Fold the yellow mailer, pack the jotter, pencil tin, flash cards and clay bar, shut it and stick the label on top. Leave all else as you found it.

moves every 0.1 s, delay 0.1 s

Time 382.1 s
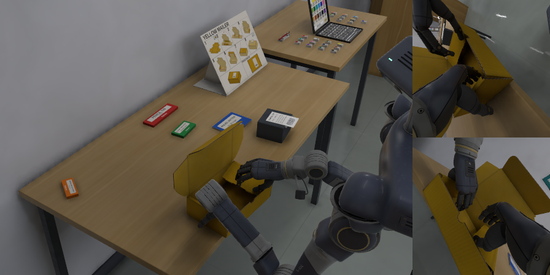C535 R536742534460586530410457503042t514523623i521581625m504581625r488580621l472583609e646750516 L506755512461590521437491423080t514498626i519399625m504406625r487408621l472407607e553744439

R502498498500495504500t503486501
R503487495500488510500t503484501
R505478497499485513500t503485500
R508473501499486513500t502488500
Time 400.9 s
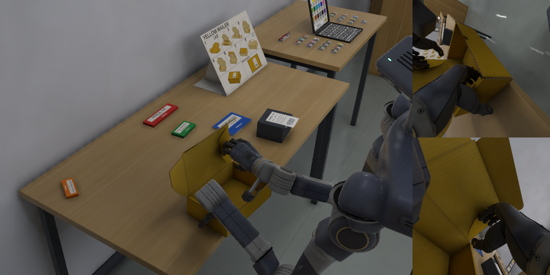C535 R522728553475563573435433536047t515516624i521577625m504578625r488578621l473580609e621749521 L505755512461590522437492423079t514497626i519400625m504406625r487408621l472407607e553744439

Ri500504500
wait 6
Li502506502
Lt501500500
hold
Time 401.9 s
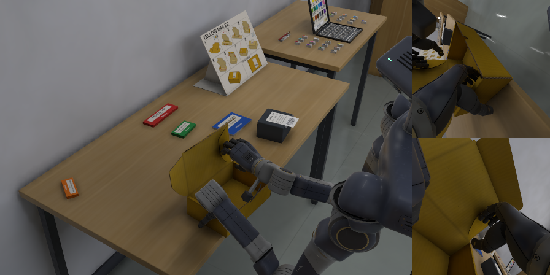C535 R522728553475563573435433536047t515516624i521578625m504578625r488578621l473580609e621749521 L505755512461590522437491423079t515497626i519400625m504406625r487409621l472407608e553744439

Lt501499500
Li502506501
R501500501499499500500i500502500
R506500500496493501500
R512500500492487503500 Lt500499500
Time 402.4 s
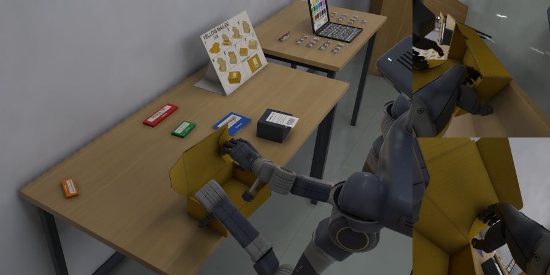C535 R523728553471565570434434535048t515516624i521579625m504578625r488578621l473580609e623749521 L505755512461590522437492423079t515497625i519400625m504406625r487409621l472407608e553744439

R515499500490485504500 Lt500501500i502505501
R515499500490485504500 Lt500502500
R514500501491485504500i500500501 Lt500503500i502504501m500499500
R514500503491485504500 Lt500503500
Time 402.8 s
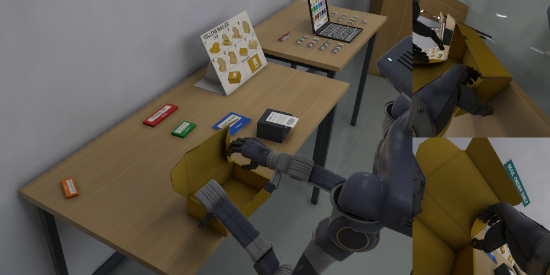C535 R528728552455572553431434530048t515516624i521579625m504578625r488578621l473580609e634751520 L505755512461590522437492423081t515499625i519400625m504406625r487409621l472407608e553744439

R513500504490485504500 Lt501499500i502505501m499500500
R513500505489485503500 Lt501495501i502506502m500501500
R513500506489485503500
R512501506489485503500i500500499 Li502506501
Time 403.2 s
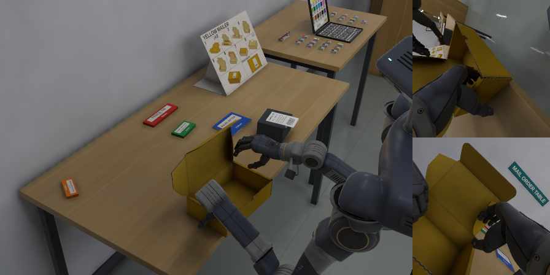C535 R534728553442575530428435524048t515516624i521579626m504578625r488578621l473580609e644751516 L505755512461590522437491423080t515499625i519400625m504406625r487409621l472407608e553744439

R512501506489485503500
R512501507488485502500i500499500
R512501510488485502500
R513501512488485502500
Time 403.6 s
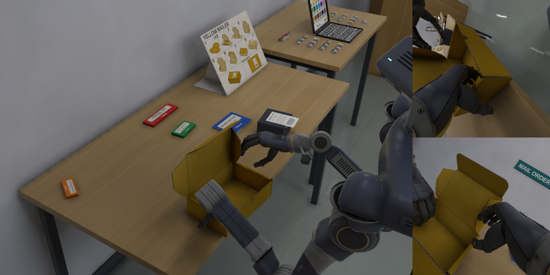C535 R539729556435576503425436519047t515516624i521578625m504578625r488578621l473580609e643751514 L505755512461590522437492423079t515497626i519400624m504406625r487409621l472407608e553744439

R514501515487485502500
R514501516488487502500
R510500510493492501500
hold
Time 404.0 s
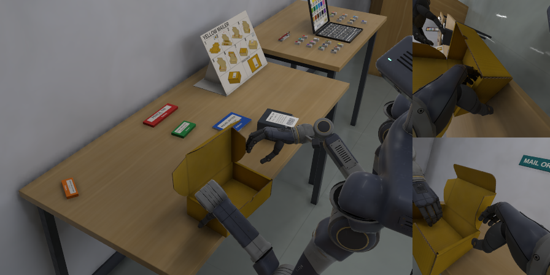C535 R544729562435573478424437514047t515516624i521577626m504578625r488578621l473580609e635751519 L505755512461590522437491423079t515497626i519400624m504406625r487409621l472407608e553744439

hold
hold
hold
R500500500
R503500498t500492501i500509500m500508500r500509500l500509500 L501503501
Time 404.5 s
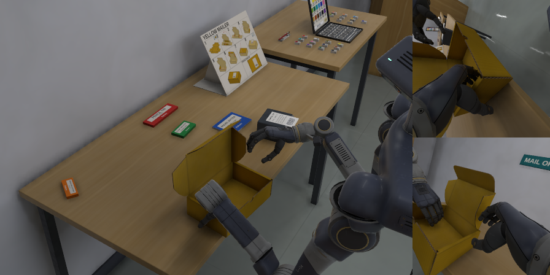C535 R545729562436573476424437514047t515516624i521577626m504578625r488578621l473580609e634751520 L505755512461590522437492423079t515497626i519400624m504406625r487409621l472407608e553744439

R508501493t500483501i500517500m500517500r500517500l500514498 L502496502
R513502490t500484500i500516499m500516500r500516500l500513497 L505486500499500502500
R514502489r500510500l500507497 L509474495t500498500i500503501m500501500
R514502488 L511468490t500506499i500499500m500498500r500495500l500496498
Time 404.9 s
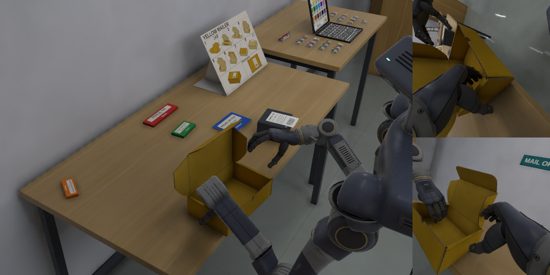C535 R548730559436573476424437514079t515500625i521594625m504594625r488594622l473594607e637751517 L507751512460589521437490423075t515496626i521406626m504406625r487409621l472407608e552744439

R514503488i500501500 L511468488
R514503489 L510468489t500506499
R513503489 L510468490
R510502491 L508476492t500501499i500499500
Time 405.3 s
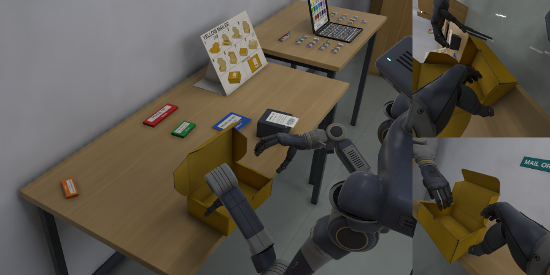C535 R554731554436573476424437514082t515498624i521596625m504596625r488596622l473594607e643750511 L511737508460589521438490423082t515502625i521405626m504404625r487404621l472403606e549742441

L504489496
hold
hold
R501500499
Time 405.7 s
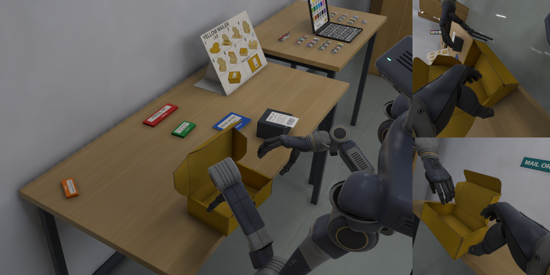C535 R556732553436573476424437514082t515498624i521596625m504596625r488596622l473594607e646750509 L513732506460589520438490423083t515502624i521404626m504404625r487404621l472403606e546740442

L501500499 B502504495
B506513482
B511523467
B513528461
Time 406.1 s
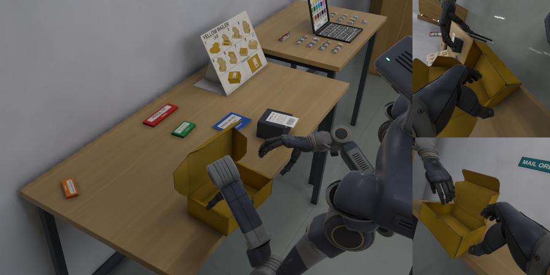C535 R557732553435573478424437517082t515498624i521596625m504596625r488596622l473594607e645750507 L512732509460589522435489425083t515502624i521404626m504404625r487404621l472403606e543740442

B510523469
B504511486
hold
hold
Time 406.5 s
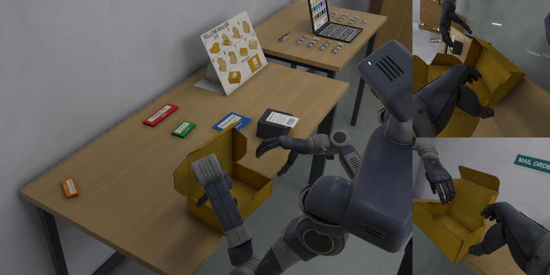C535 R555732552434573484425437522082t515498624i521596625m504596625r488596622l473594607e640750499 L506733511463589525429490430083t515502624i521404626m504404625r487404621l472403606e533740444

hold
hold
hold
hold
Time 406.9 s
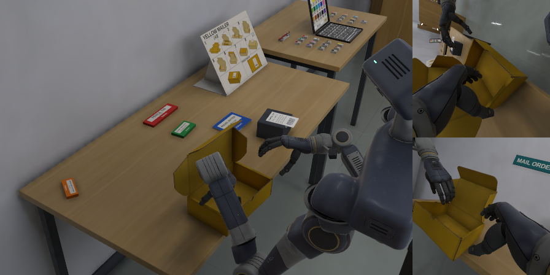C535 R556732553434573483426437522082t515498624i521596625m504596625r488596622l473594607e640750500 L508733512462589525429489430083t515502624i521404626m504404625r487404621l472403606e534740444

hold
hold
hold
R498499498506495497500 L495498496501497493500t500495500i500503500m500504500r500505500l500513503
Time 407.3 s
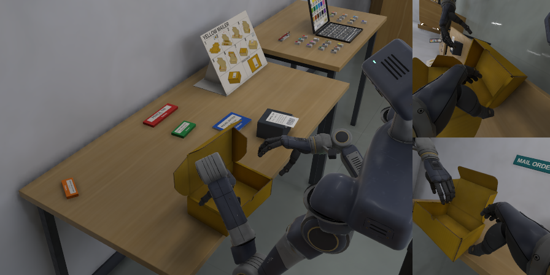C535 R556732553433573483426437522082t515498624i521596625m504596625r488596622l473594607e640750500 L508733512462589525429490430083t515502624i521404626m504404625r487404621l472403606e534740444

R495499497511491494500 L489496493502494487500t500487500i500511500m500512500r500513500l500514503
R494499496513489494500 L486496492502492484500t500487500r500513500l500512502
R495499496513489494500 L486496492502492484500t500488500i500510500m500512500r500512500l500506501
R495499496513489493500 L487496491502493485500t500496500i500509500m500505500r500505500e492496496
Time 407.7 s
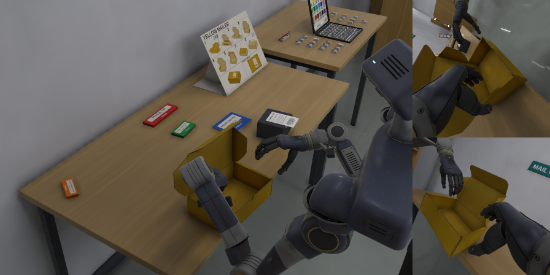C535 R554732552441580487419441502082t515498624i521596625m504596625r488596622l473594607e636751506 L503731509478594524436505423060t515490624i521414626m504415626r487416621l472417609e532739444

R495499496513489493500 L487497491502493485500t500497500i500504500m500505500r500504500e490496491
R495499496514489494500 L487497491502492484500t500497500i500504500e489496489
R495499496514489494500 L487497491502492484500t500492499i500504499m500503499e490496489
R495499496513490494500 L487497492502492485500t500498500i500502500m500501500e490496489
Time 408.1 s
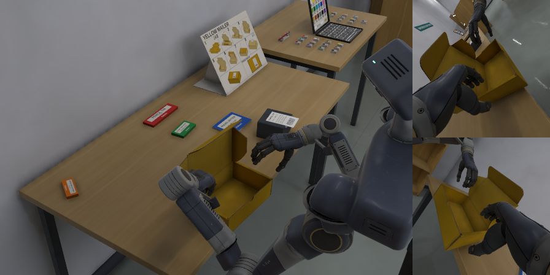C535 R552732551451587496416452476082t515498624i521596625m504596625r488596622l473594607e629751514 L498730505499596526448522417049t515485624i521421626m504421626r487421621l472420610e528738441

R495499495513490494500 L487497492502493485500e491496489
R495499495513489493500 L488497491502493485500
R495499496513489493500 L487497491502492485500
R496500496513489494500 L487498492502492485500
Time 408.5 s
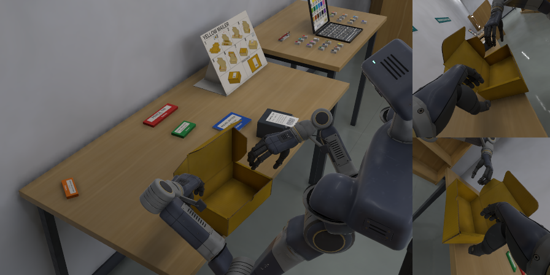C535 R550732549460591507417467454082t515498624i521596625m504596625r488596622l473594607e623749520 L493729502518594531465535413046t515483624i521422626m504422626r487422621l472420610e525736437

R496500496513489494500 L488498492502493485500
R495499495513489494500 L488497491502493485500
R495500495513489494500 L488497491502493484500
R496500496513490493500 L488498491501492484500
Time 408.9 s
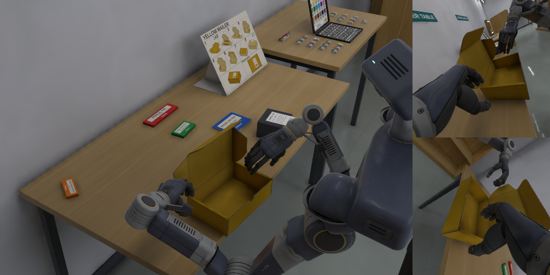C535 R548732548466592520425486435082t515498624i521596625m504596625r488596622l473594607e617747526 L487728498536586537485544412046t515484624i521422626m504422626r487422621l472420610e523735436

R496500496513490493500 L488498491501492485500
R495503496512490494500 L488498491502493485500
R494507498510491495500 L488498491502493485500
R491520503506495497500 L489498491502492485500
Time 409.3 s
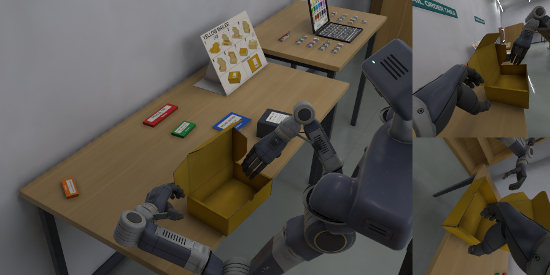C535 R545734547472590534437509423082t515498624i521596625m504596625r488596622l473594607e612744530 L482727494552572545509548413046t515484624i521422626m504422626r487422621l472420610e522734435

R488533508 L488499494502493485500
R488538510 L485502505501495489500
R488536510 L483503518500497494500
R492527506 L486505527500498498500
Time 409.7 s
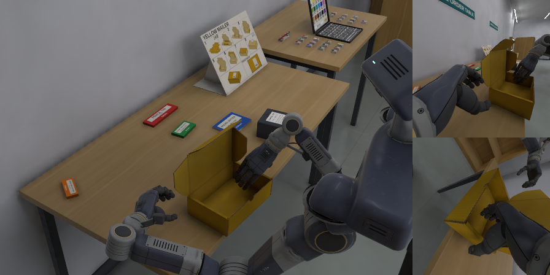C535 R540747550472590535438511423082t515498624i521596625m504596625r488596622l473594607e616746527 L476727495560562551524547415046t515484624i521422626m504422626r487422621l472420610e521733435

R496517502 L492504530
R498513500 L505502527
R498511500 L514500522
R499509500 L511499512
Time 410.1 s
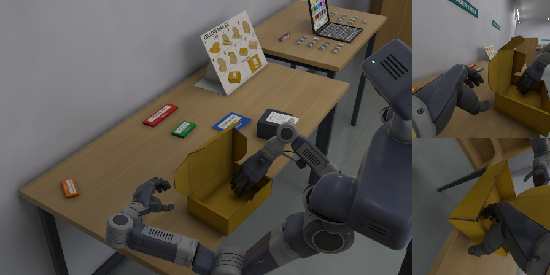C535 R537755552472589535437511423083t515497624i521595625m504596625r488596622l473594607e619748525 L474728507560561552525547415046t515484624i521422626m504422626r487422621l472420610e518730440

L504500504500500500500
Rt501501501i501501500
hold
Rt501502501
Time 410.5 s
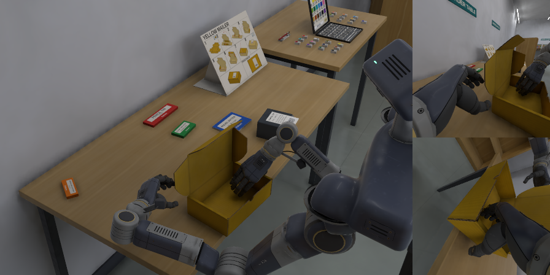C535 R537755552472590534438510422085t514495624i520595625m504596625r488596622l473594607e619747525 L476728509560561552525547415046t515484624i521422626m504422626r487422621l472420610e520731441

Rt501504501i501502500
hold
Rt502505501 L499499500
hold
Ri502502500
hold
Rt501504501
L503500498
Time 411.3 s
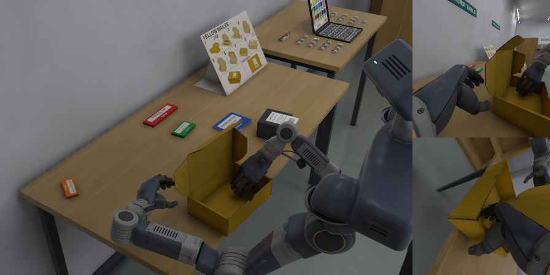C535 R537755552472590534438510422083t515497624i521596625m504596625r488597622l473594607e619747525 L476728509560561552525547415046t515484624i521422626m504422626r487422621l472420610e520731441

L509501493501499502500
R499509499 L513501490502498503500
L515501490502498504500
L517501490502497506500
